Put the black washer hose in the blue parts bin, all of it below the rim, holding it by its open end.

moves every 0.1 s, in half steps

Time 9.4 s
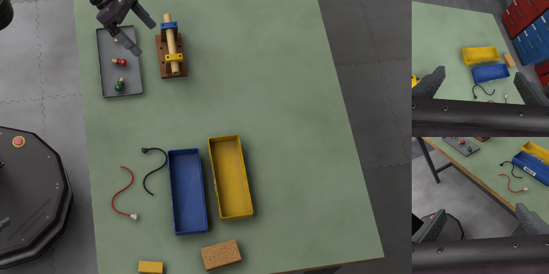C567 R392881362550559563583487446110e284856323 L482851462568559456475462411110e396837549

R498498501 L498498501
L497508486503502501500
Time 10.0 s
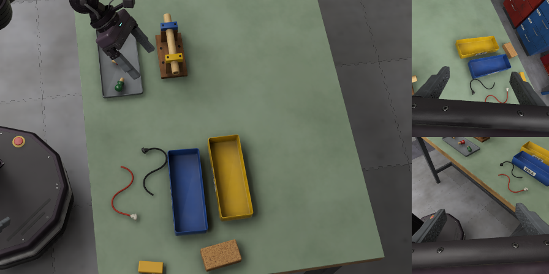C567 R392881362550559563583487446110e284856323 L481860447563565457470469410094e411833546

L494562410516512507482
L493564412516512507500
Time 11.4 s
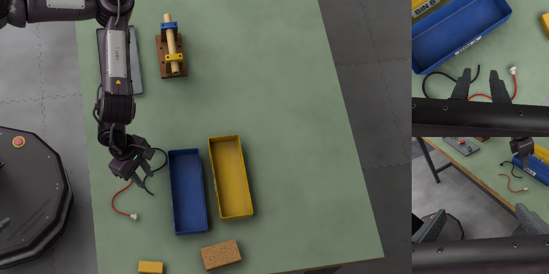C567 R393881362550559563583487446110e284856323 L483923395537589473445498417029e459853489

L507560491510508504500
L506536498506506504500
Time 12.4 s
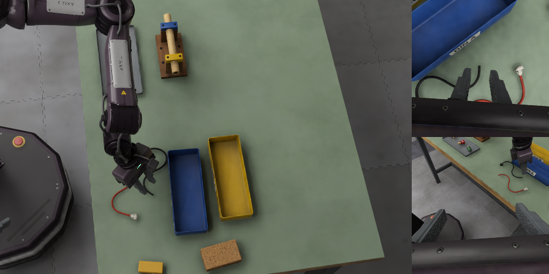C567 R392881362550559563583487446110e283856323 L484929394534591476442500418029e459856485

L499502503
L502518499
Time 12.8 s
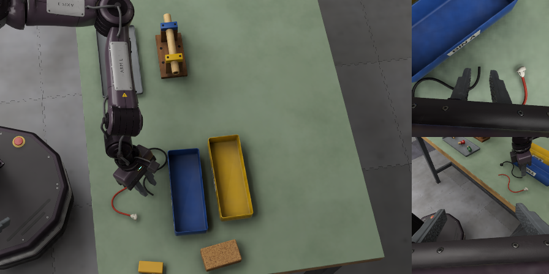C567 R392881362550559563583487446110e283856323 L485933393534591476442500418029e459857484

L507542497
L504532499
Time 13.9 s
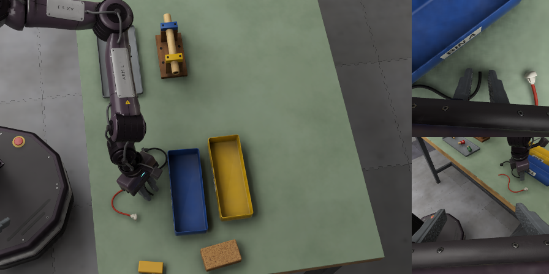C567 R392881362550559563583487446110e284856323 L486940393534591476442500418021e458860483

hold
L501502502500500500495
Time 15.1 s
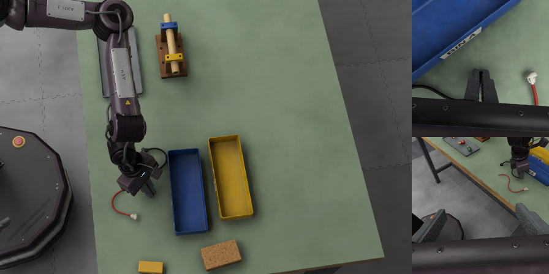C567 R392881362550559563583487446110e284856323 L486940393534591476442500418004e458860483

L500486504
L502466510
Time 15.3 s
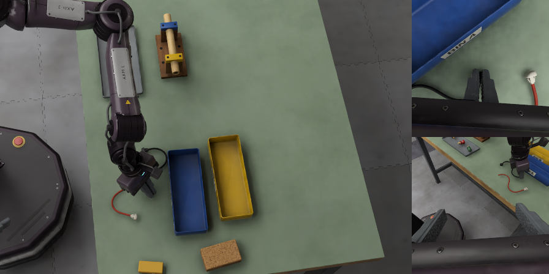C567 R393881362550559563583488446110e284856323 L486940393534591476442500418004e458860483

L500448517
L499432524
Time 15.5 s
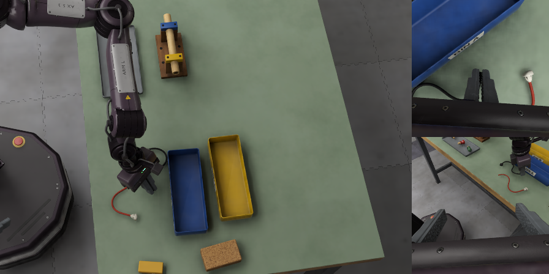C567 R393881362550559563583487446110e283856323 L486934394534591476442500418004e459858485

L502418532
L505412539501498502500
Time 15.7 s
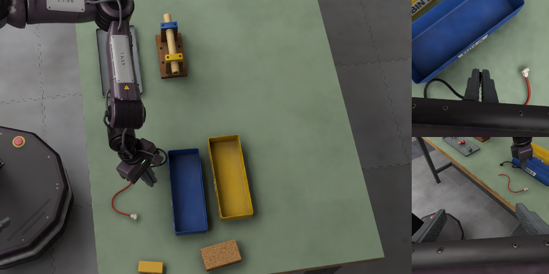C567 R392881362550559563583487446110e283856323 L487926398534591476442500418004e459854488

L506410543e502456527
L508410546501496502500e502442532
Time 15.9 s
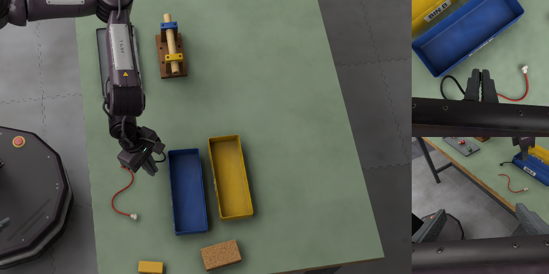C567 R392881362550559563583487446110e283856323 L487916402534591476443500418004e459850492

L507410549e498434533
L510412548502494499500e498434529
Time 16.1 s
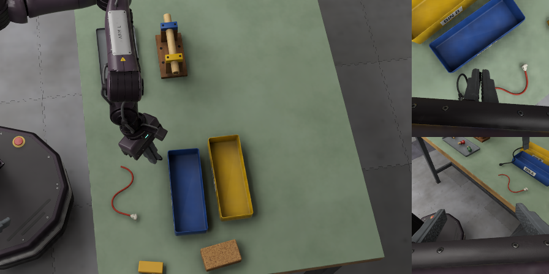C567 R393881362550559563583487446110e283856323 L488906407534591477444499417004e459843497

Re506504498 L516414541502492499500e495438519
L524418527501492502500e496442506
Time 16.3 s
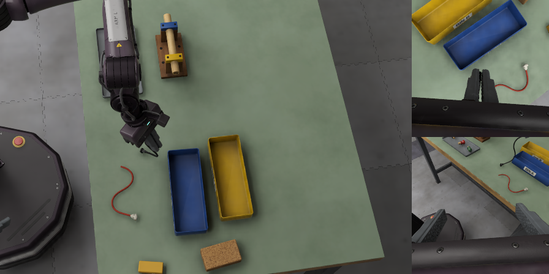C567 R392881362550559563583487446110e284856323 L490897412535591478447500416004e458836499

L531420513500492500500e497442497
L546430497499492498500e501444476
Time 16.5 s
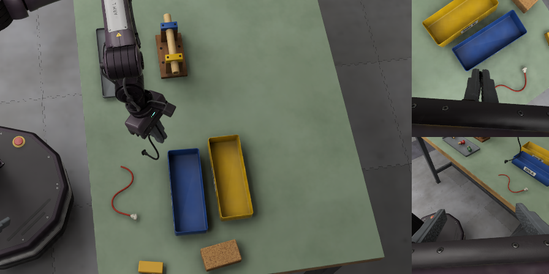C567 R393881362550559563583487446110e284856323 L494888413535591479449499414004e457829500

L557442482499492498500e504450462
L567460473499490496500e505454453
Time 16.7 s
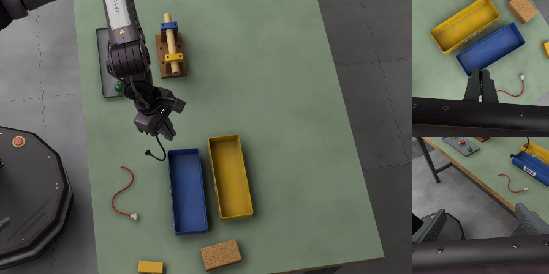C567 R392881362550559563583487446110e284856323 L500882411536591480452499412004e458824496

L572476469498490494500e505460447
L566488472498492494500e505476448
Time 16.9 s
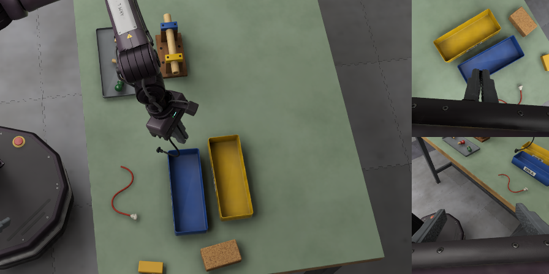C567 R393881362550559563583487446110e284856323 L508879408538590481455500411004e458819491

L556496478499492496500e506492455
L539500484499494496500e505498464
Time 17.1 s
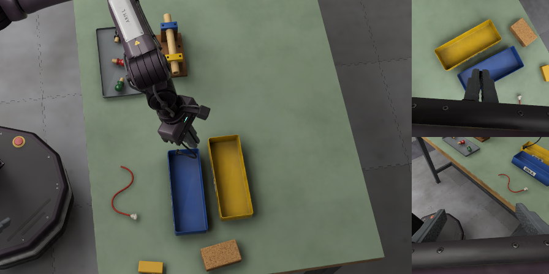C567 R393881362550559563583487446110e283856323 L515878405540590481458500409004e458818486

L520502492
L507500497
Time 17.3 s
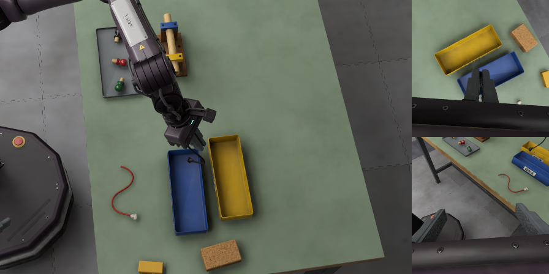C567 R393881362550559563583488446110e283856323 L518879404541590482459500409004e459818484

hold
hold
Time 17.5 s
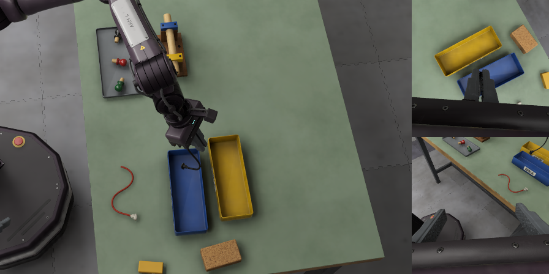C567 R392881362550559563583487446110e283856323 L518879404541589481459500409004e459818484

hold
hold
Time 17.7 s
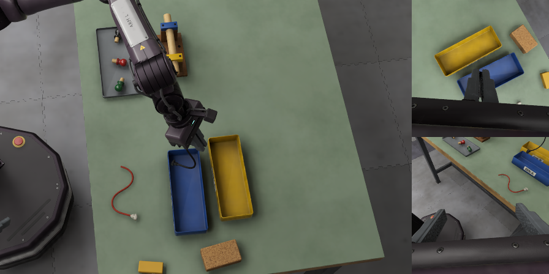C567 R392881362550559563583487446110e283856323 L518879404541589481459500409004e459818484

hold
hold
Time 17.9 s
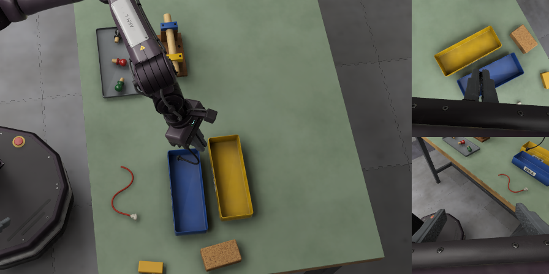C567 R393881362550559563583487446110e283856323 L518879404541589481459500409004e459818484

L497500503
hold
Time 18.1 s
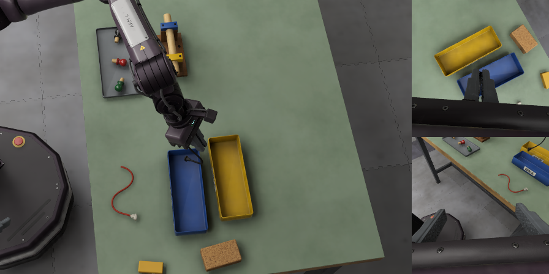C567 R393881362550559563583487446110e283856323 L518879404541589481459500409004e459818484

hold
hold
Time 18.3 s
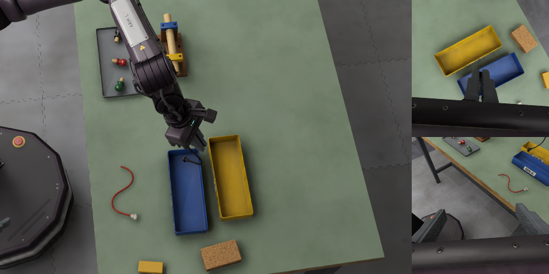C567 R393881362550559563583487446110e283856323 L518879404541589481459500409004e459818484

hold
hold
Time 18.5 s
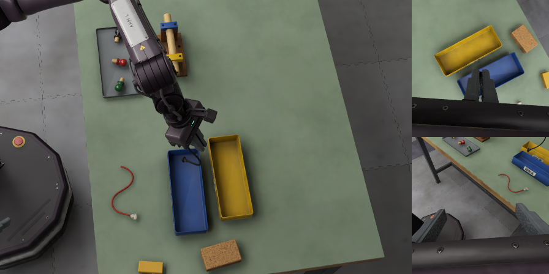C567 R393881362550559563583487446110e283856323 L518879404541589481459500409004e459818484

hold
hold
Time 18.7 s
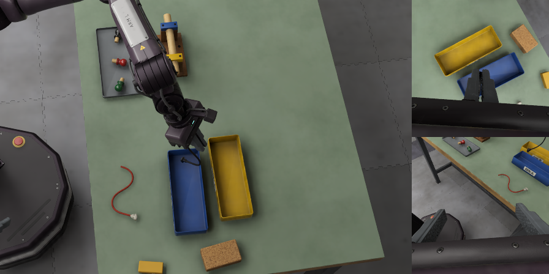C567 R393881362550559563583487446110e283856323 L518879404541589481459500409004e459818484

hold
hold
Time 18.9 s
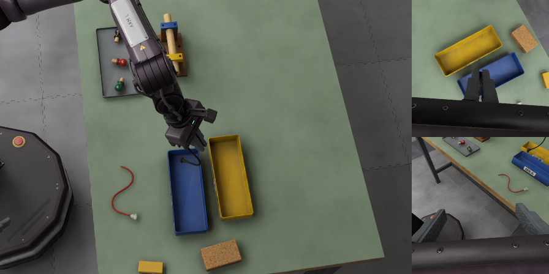C567 R393881362550559563583487446110e283856323 L518879404541589481459500409004e459818484

hold
hold
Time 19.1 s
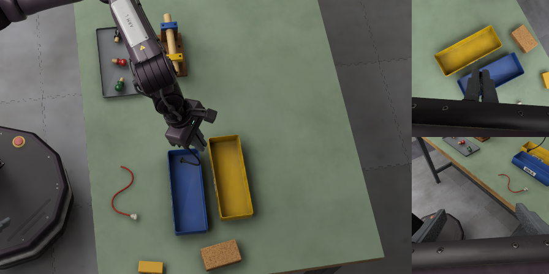C567 R393881362550559563583487446110e283856323 L518879404541589481459500409004e459818484

hold
L496506501
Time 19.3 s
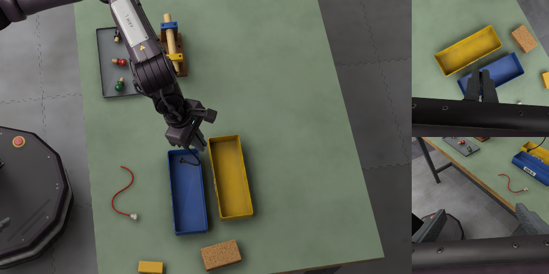C567 R393881362550559563583487446110e283856323 L518879404541589481459500409004e459818484

L496516501
L494530502
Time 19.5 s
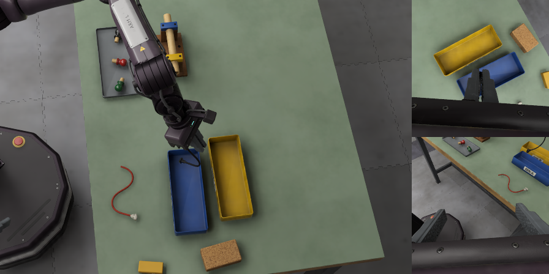C567 R392881362550559563583487446110e283856323 L518881404541589482459500409004e459819484

L494544500
L493558494
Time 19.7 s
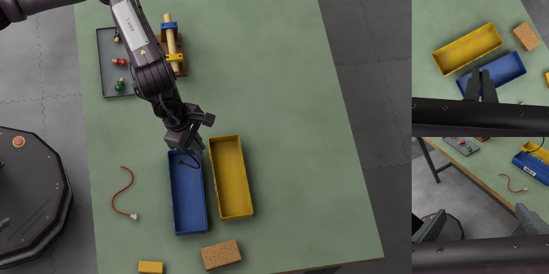C567 R392881362550559563583487446110e283856323 L517886404541589482459500409004e459821484

L493568488
L490570476
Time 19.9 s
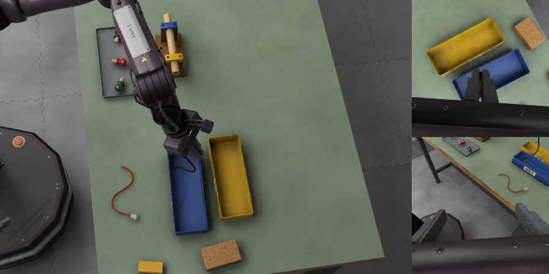C567 R393881362550559563583487446110e283856323 L517893402541589482459500409004e460823483

L490568465499500498500
L490564454
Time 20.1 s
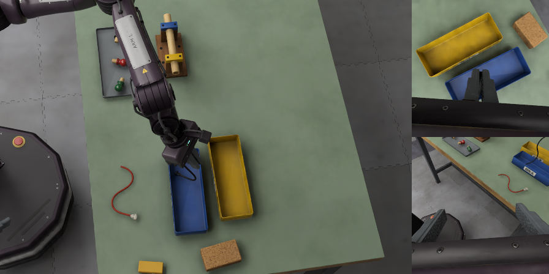C567 R393881362550559563583487446110e283856323 L516901398541589482459500409004e461826479

L492562447
L493562445
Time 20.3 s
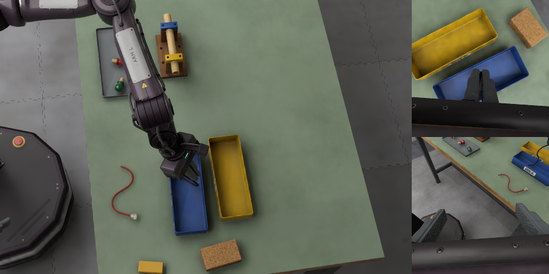C567 R393881362550559563583487446110e283856323 L515908392541589482459500409004e461829473

L493566449499500498500e498526434
L494570457
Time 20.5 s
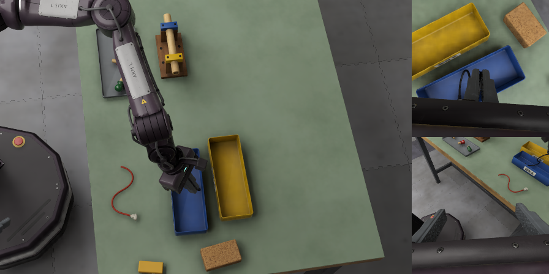C567 R393881362550559563583487446110e283856323 L515916386541589482459500409004e461832467

L494570464497500497500
L495570472
